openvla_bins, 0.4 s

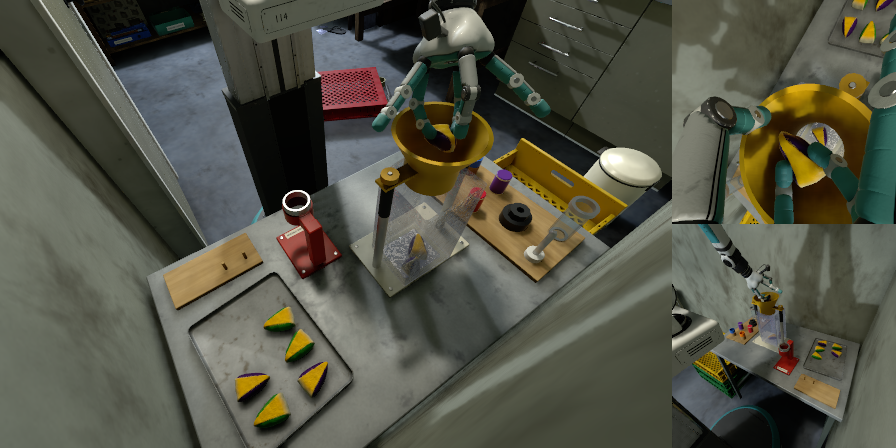R 170 -142 477, 8 96 28, -6 -28 96, 50, tips 0 -33 147, 113 -37 129, 19 27 146, -20 27 146, -113 -37 129. Camera 673, -3 -58 -81

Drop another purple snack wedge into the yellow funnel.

128 128 127 128 128 128 101 128 123 128 128 128 128 132 134 127 124 134 128 128 128 128
